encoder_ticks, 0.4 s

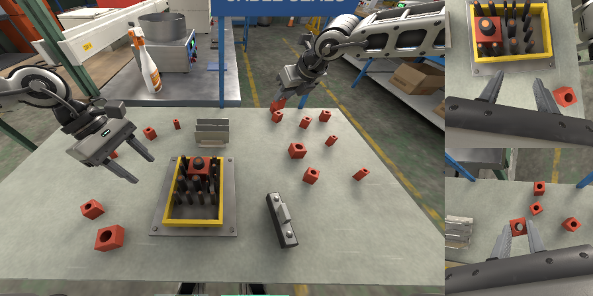R joints 117 40 -124 92 -86 49 34, 579 -195 149, 46 14 -88, 30 -95 0, 27. L joints 118 69 -124 123 -60 64 -66, 328 194 111, -14 -45 -88, -95 31 -1, 53. Torso joints 410. Base. Head 0 49. Camera 119 -1 420, 66 0 -75, 0 -100 0
3383,2505,635,3100,1072,2608,2431,27,3394,2835,634,3450,1367,2780,1296,53,410,0,0,2048,2049,2602

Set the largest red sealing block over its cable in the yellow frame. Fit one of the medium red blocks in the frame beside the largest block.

3425,2379,644,3248,964,2651,2800,20,3411,3054,675,3527,1185,3044,1073,53,409,0,0,2048,2049,2602
